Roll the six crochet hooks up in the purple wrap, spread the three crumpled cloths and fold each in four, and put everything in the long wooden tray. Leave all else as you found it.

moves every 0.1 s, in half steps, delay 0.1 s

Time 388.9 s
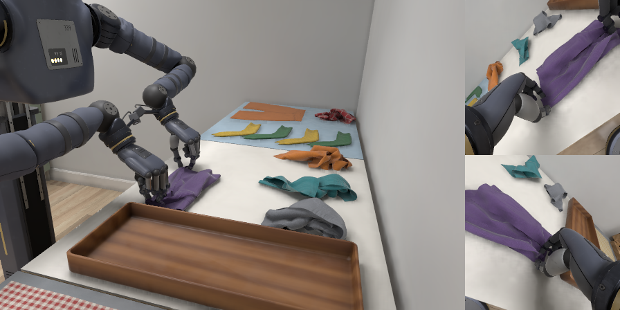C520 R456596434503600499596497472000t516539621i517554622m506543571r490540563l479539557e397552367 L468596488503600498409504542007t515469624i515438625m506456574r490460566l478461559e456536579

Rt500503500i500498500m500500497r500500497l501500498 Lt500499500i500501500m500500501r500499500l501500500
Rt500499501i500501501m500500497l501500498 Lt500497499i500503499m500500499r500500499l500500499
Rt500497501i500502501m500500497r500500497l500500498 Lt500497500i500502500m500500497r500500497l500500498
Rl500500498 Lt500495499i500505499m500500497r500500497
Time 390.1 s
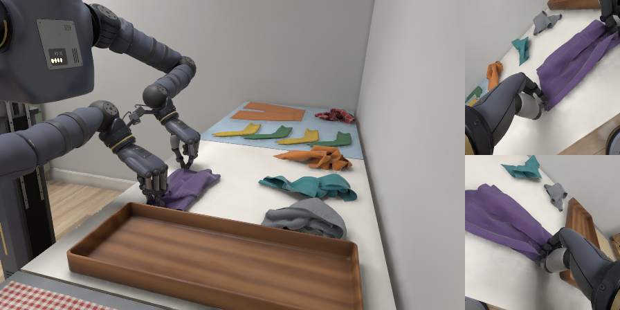C520 R456596434503600499596497472000t515539625i516556626m507544574r490540566l479539559e397552367 L468596488503600498409504542000t516460622i517446623m507456564r490459557l479459552e456536579

Rt500506500i501494500 Lt501489496i502511496m500499498
Rt500506500i501494499 Lr500499499l500499499
Rt500507499i501492498 Lr500498499
Rt500507497i501491497
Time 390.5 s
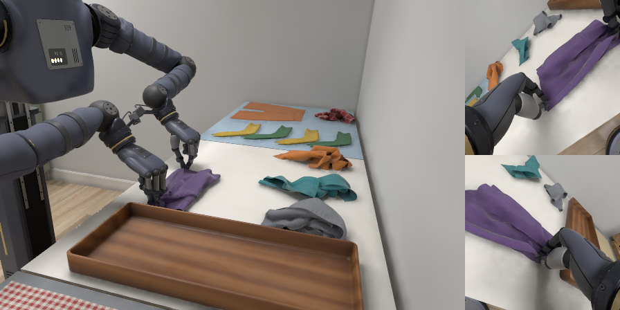C520 R456596434503600499596497472000t515540626i516555627m507544574r490540566l479539559e397552367 L468596488503600498409504542000t516460623i517446624m507455563r490458556l478458551e456536579

Rt501514495i502484495m500500497r500501498l500500498
Rt502520491i504478491r500500497
Ri504478491m500500497l501500497
Rm500500497r500500497
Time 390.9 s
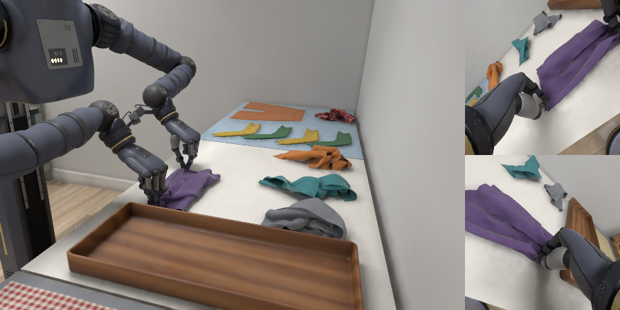C520 R456596434503600499596497472000t515540625i516553626m507544571r490540563l479539557e397552367 L468596488503600498409504542000t516460623i517446624m507455563r490457556l478458551e456536579

Rt502521492m500500497r500500497l501501498
Rm500500497l500500498
Rm500500497r500500497l500500498
Rm500500497l500500498
Rm500500497r500501497l500501498
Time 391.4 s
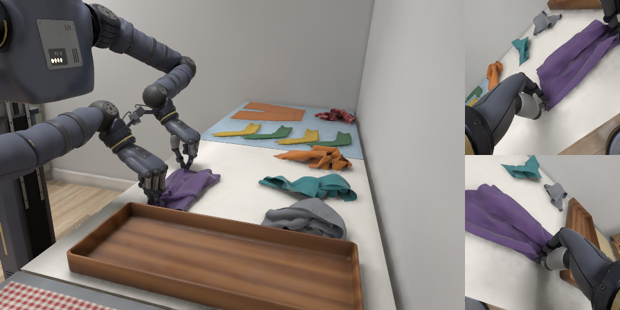C520 R456596434503600499596497472000t515540625i517553626m507544566r491540559l479540554e397552367 L468596488503600498409504542000t516460623i517446624m507455563r490457556l478458551e456536579

Rm500500497l500501498
Rl500501498
Rm500501498r499501499
R500498500r499501499l500501499
R499492498 L500492500
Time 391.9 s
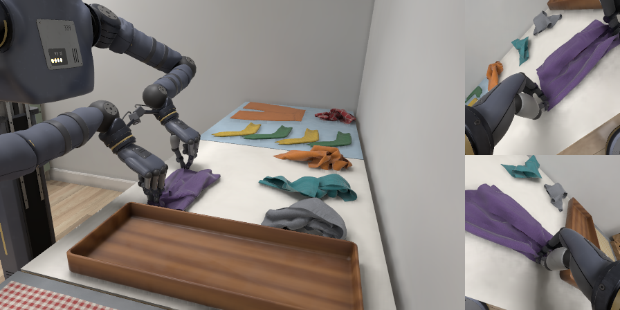C520 R456596434503600499596497472000t515540625i517553626m507545563r490542557l478541551e397552367 L468596488503600498409504542000t516460623i517446624m507455563r490457556l478458551e456536579

R499486498r500501499 L500482500
R499482498 L500476500
R499482498r500501499 L499478498
R498482496 L499478498
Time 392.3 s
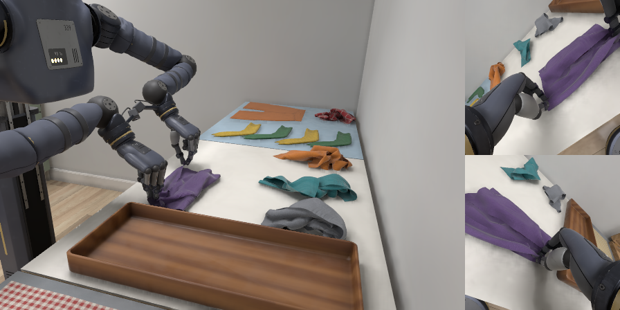C520 R456592434503600499596496472000t515540625i517553626m507545563r490542556l478542551e397551367 L468591488503600498409504542000t516460623i517446624m507455563r490457556l478458551e457534579

R498482496 L501478497t501488496
R499482498 L501480497
R499484498 L501480497i502511496
R500484496 L503478497
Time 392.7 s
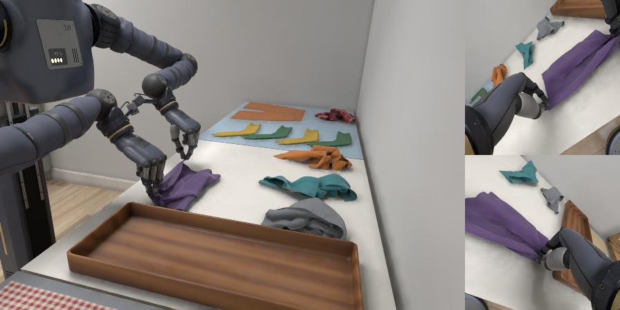C520 R455588433503600499596497472000t515540625i517553626m507545563r490543556l478542551e398550366 L468586487503600498409504542000t516460623i517446624m507455563r490457556l478458551e458533579

R502482495 L505478496i502512495
R504480494 L508478494t501487495
R507480495 L512476493
R510482493 L516478491i502512495e515482489
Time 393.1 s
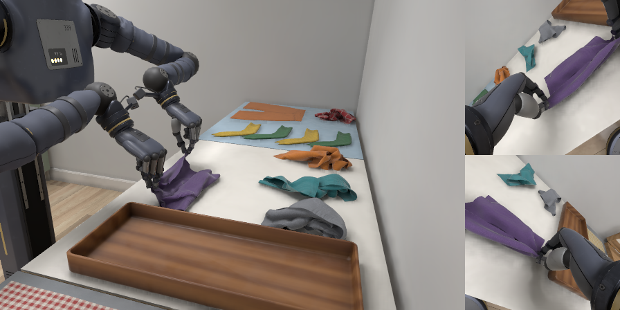C520 R456585432503600499596497472000t515540625i517553626m507545563r490543556l478542551e399549365 L470582486503600498409504542000t516460623i517446624m507455563r490457556l478458551e459531578

R512484493 L518480492e513484490
R511488491 L520484491
R512490493e507486495 L519486489
R514490492 L519490489
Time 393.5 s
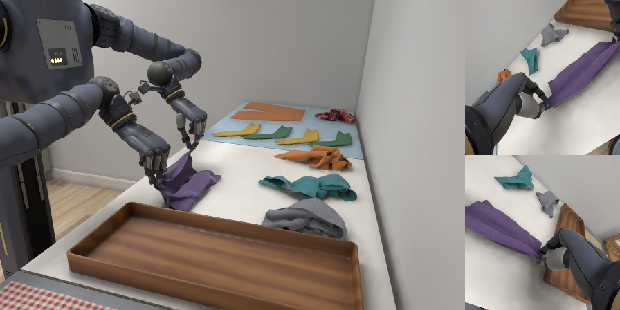C520 R459582430503600499596497472000t515540625i517553626m507545563r490543556l478542551e400546364 L474578484503600498409504542000t516460623i517446624m507455563r490457556l478458551e462528576

R516492491 L522494490
R519496489 L524496490
R521496489 L527494488500498500500
R521496489 L527496486
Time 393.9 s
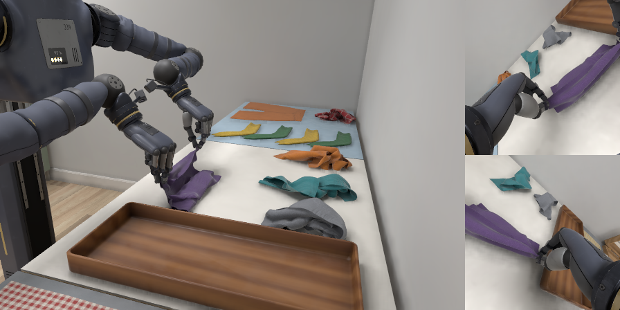C520 R463580428503600499596497472000t515540625i517553626m507545563r490543556l478542551e401545364 L480577481503600498409504541000t516460623i517446624m507455563r490457556l478458551e463528574

R524496490 L527498486
R524498490 L527498488
R520498491 L528498490
R519500489 L526500489
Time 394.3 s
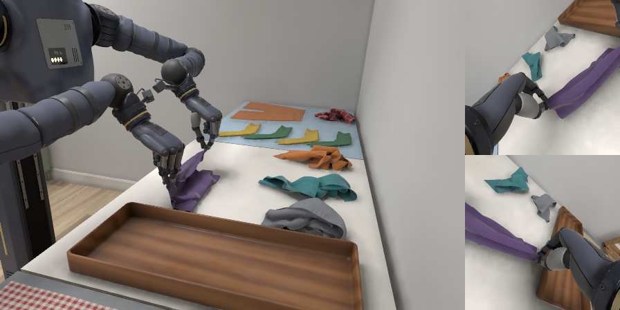C520 R469580426503600499596497472000t515540625i517553626m507545563r490543556l478542551e402544364 L486577478503600498409503541000t516460623i517446624m507455563r490457556l478458551e465527571

R519502489 L524502490
R519508489 L524508490
R518510492 L524512490
R518512492 L522516490
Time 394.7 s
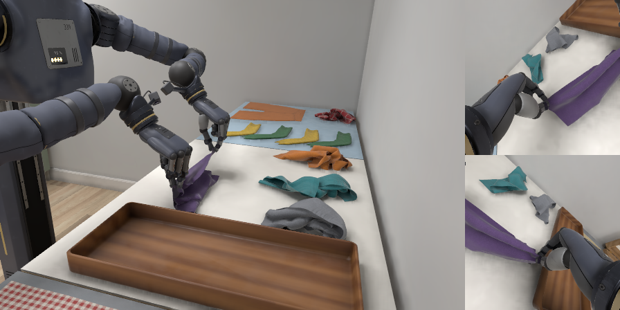C520 R473582423503600499596497472000t515540625i517553626m507545563r490543556l478542551e402543364 L492579476503600499409503541000t516460623i517446624m507455563r490457556l478458551e466528569

R518514492 L522518490e507500490
R518518492e504498500 L522520490
R516518493 L523518492
R509510496 L513514494
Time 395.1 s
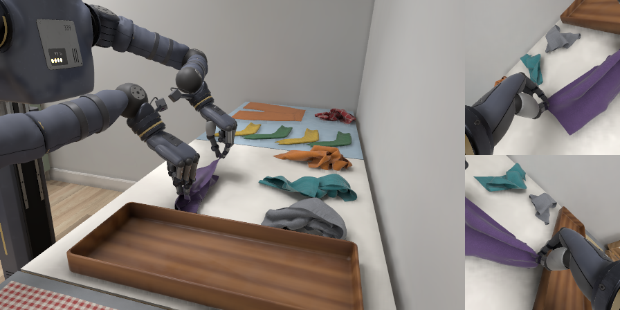C520 R477585422503600499596497472000t515540625i517553626m507545563r490543556l478542551e403543364 L496583474503600499409503541000t516460623i517446624m507455563r490457556l478458551e467528566

hold
hold
hold
hold
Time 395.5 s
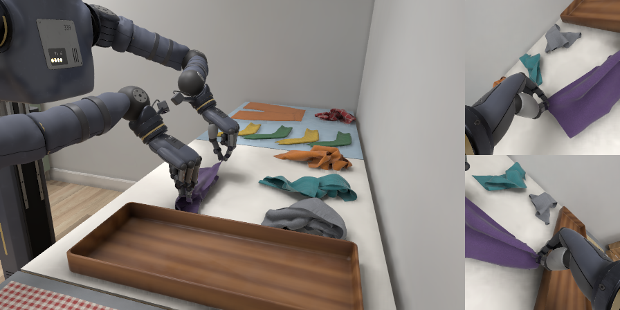C520 R477585422503600499596497472000t515540625i517553626m507545563r490543556l478542551e403543364 L496583474503600498409504541000t516460623i517446624m507455563r490457556l478458551e467529566

R504502498 L508504499
R507506497 L515508495
R510508498 L516510493
R510508498 L515512494
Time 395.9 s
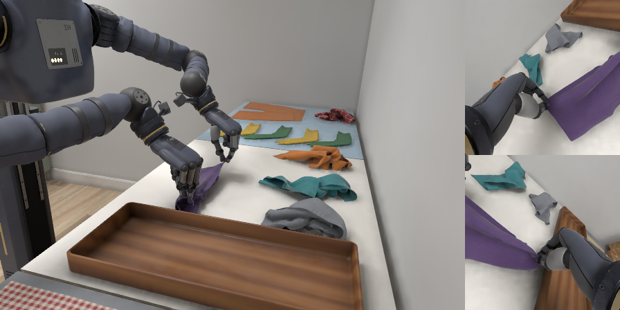C520 R478587421503600499596497472000t515540625i517553626m507545563r490543556l478542551e403544364 L499585473503600498409503541000t516460623i517446624m507455563r490457556l478458551e468529565

R508506499 L515512494
R505506498 L514510496
R505508498 L512510497
R505508498 L511512495
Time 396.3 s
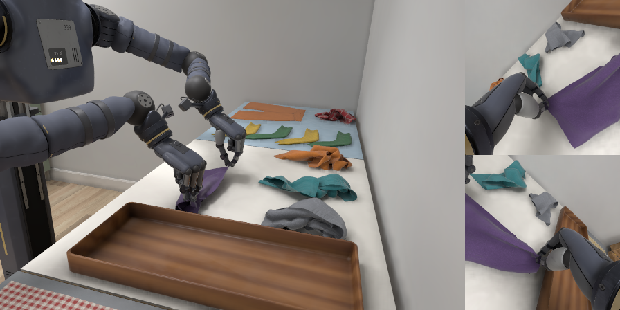C520 R480588421503600499596497472000t515540625i517553626m507545563r490543556l478542551e403544365 L502587472503600498409503541000t516460623i517446624m507455563r490457556l478458551e468530563

R505506498 L511512495
R505506498 L510510498
R504508500 L507510497
R502508499 L507512497
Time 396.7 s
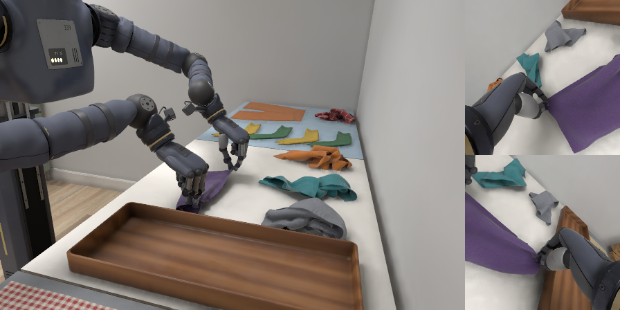C520 R481590421503600499596497472000t515540625i517553626m507545563r490543556l478542551e404545365 L504590471503600498409503541000t516460623i517446624m507455563r490457556l478458551e468532562

R502508499 L507512497
R504508498 L507510497
R502506499 L505510498
R502506499 L504510498
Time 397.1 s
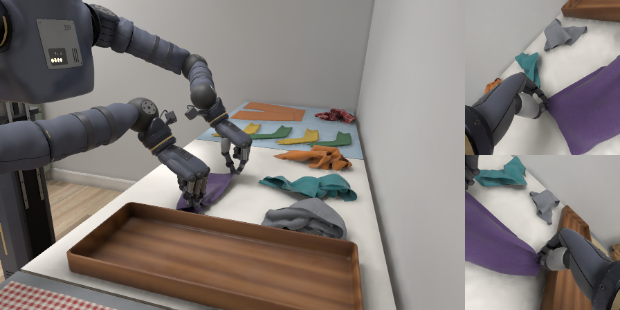C520 R481591420503600499596497472000t515540625i517553626m507545563r490543556l478542551e403545365 L506592470503600498409503541000t516460623i517446624m507455563r490457556l478458551e468533561

Rt501515494i502486494m500499502r500499502l500500501 L502506499
Rt500502498i500498498m500499506r500498506l501498505
Rt500494499i499507499m500499510
Rt500492499i499508499l501498506
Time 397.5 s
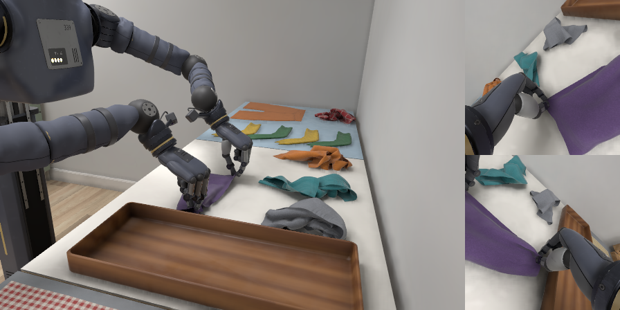C520 R481592420503600499596497472000t515538624i516556625m507544571r490541561l479540556e403545366 L506593470503600498409503541000t516460623i517446624m507455563r490457556l478458551e468533561

Rt500491500i499509500r500500502l500499504
Rt500496500i499504500m499500502r500500502l500500503
Rr500500502l500500502
Rt500498500i500502500r500500502
Rr500500502
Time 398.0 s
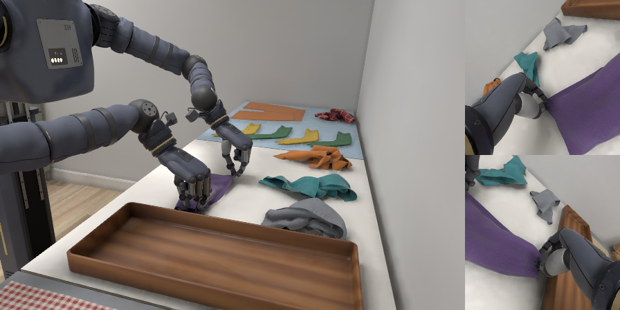C520 R481592420503600499596497472007t515531624i515562625m506544574r490541564l479539560e403545366 L506593470503600498409504541000t516460623i517446624m507455563r490457556l478458551e468533561

R500498500t500497500i500503500r500500502
R500490496
R501480493t500498500i499503500
R503476492 L500500500
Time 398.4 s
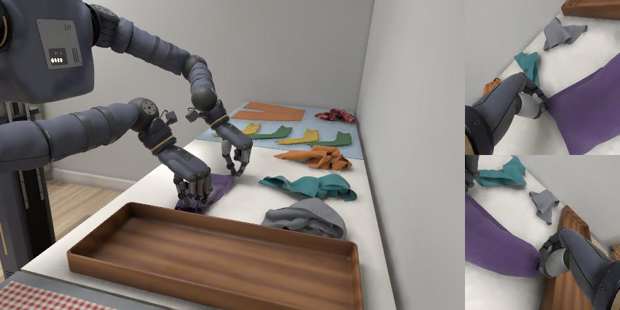C520 R482589419503600499596497472011t515528624i515565625m506544574r490540566l479539560e403544365 L506593470503600498409504541000t516460623i517446624m507455563r490457556l478458551e468533561

R508478492t500498500i499503500
R512482493
R516484493t500498500i500502500
R522486495
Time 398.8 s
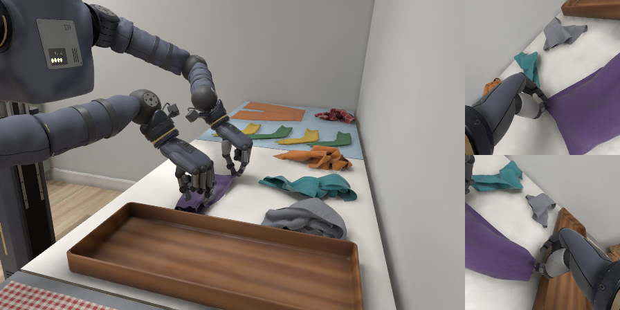C520 R484586418503600499596497472014t515527624i515567625m506544574r490541566l479539560e405542364 L506593470503600498409504541000t516460623i517446624m507455563r490457556l478458551e468533561

R524488496 L500500500
R516492497
hold
R500500500
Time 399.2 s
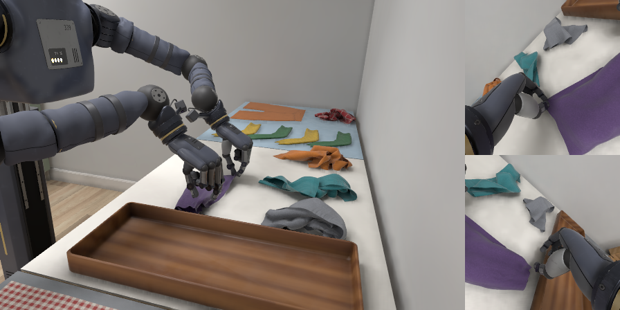C520 R488584417503600499596497472015t515526624i515568625m506544574r490541566l479539560e407542365 L506593470503600498409504541000t516460623i517446624m507455563r490457556l478458551e468533561

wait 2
L500506500
L502510499
L502514499
L500512500t500488495
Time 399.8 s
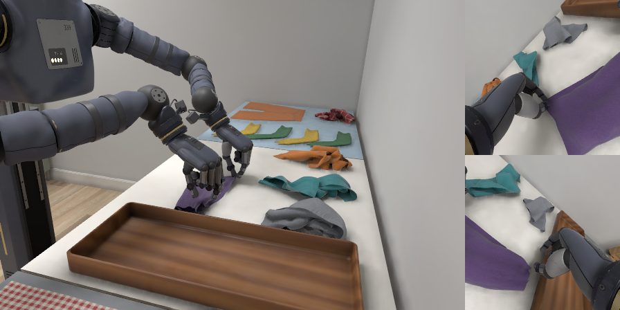C520 R488584417503600499596497472015t515526624i515568625m506544574r490541566l479539560e407542365 L506595470503600498409504541000t516460623i517446624m507455563r490457556l478458551e468534560

L500508500t500492497i501508497m500500502r500501502l500501501
L504502498t499502500i499498500m500501504r500502506l501502505
L504498500t499510501i498491501m500501509r500501506l501503506
R499500498t501497500i500503500 L505494502m500501506r500502508l501502507
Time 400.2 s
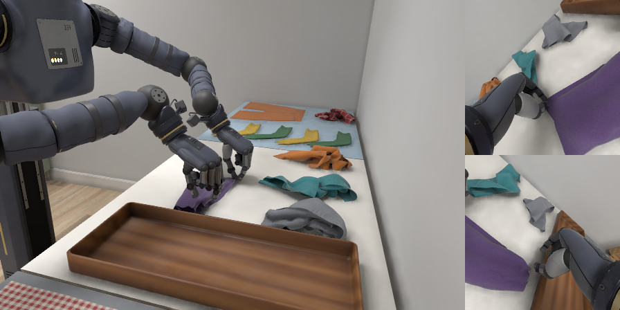C520 R488584417503600499596497472015t515526624i515568625m506544574r490541566l479539560e407542365 L507596470503600498409503541001t516465623i516441624m507456569r490458561l479461556e467534560

R493496499502500499500 L505484507t499512501i498489501l500501504
R486492497504500498500t500495500i500505500 L504476509t499506501i499494501m500500502
R483492496504500500500t500496500i500504500 L503474512t500506500i500494500m500500502l500500501
R482492495504500500500t500495500i500505500e487490486 L501474513i500496500e504480514
